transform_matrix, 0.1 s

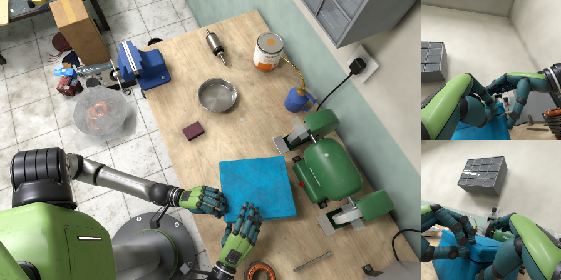R 474 39 118, 41 76 -50, 51 26 82, 96, tips 12 -11 122, 21 106 124, 4 106 125, -13 107 122, -28 104 102. L 428 56 111, 78 -60 -20, -30 -8 -95, 0, tips 6 -36 123, 20 -37 116, 5 -58 125, -13 -60 121, -30 -60 110. Camera 380 -16 953, 9 35 -93, 97 -25 -1
right matrix: -0.754 0.511 0.414 0.474 0.594 0.260 0.761 0.039 0.281 0.819 -0.500 0.118; gripper: 0.096; thumb: 0.012 -0.011 0.122; index: 0.021 0.106 0.124; middle: 0.004 0.106 0.125; ring: -0.013 0.107 0.122; little: -0.028 0.104 0.102
left matrix: -0.553 -0.300 0.777 0.428 -0.798 -0.076 -0.598 0.056 0.238 -0.951 -0.198 0.111; gripper: 0.000; thumb: 0.006 -0.036 0.123; index: 0.020 -0.037 0.116; middle: 0.005 -0.058 0.125; ring: -0.013 -0.060 0.121; little: -0.030 -0.060 0.110

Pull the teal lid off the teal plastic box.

right matrix: -0.749 0.510 0.423 0.474 0.591 0.226 0.774 0.039 0.299 0.830 -0.471 0.115; thumb: 0.022 -0.009 0.122
left matrix: -0.534 -0.290 0.794 0.426 -0.827 -0.017 -0.562 0.051 0.177 -0.957 -0.231 0.106; thumb: 0.021 -0.079 0.099; index: 0.020 -0.036 0.116; middle: 0.005 -0.044 0.119; ring: -0.012 -0.055 0.120; little: -0.028 -0.056 0.109
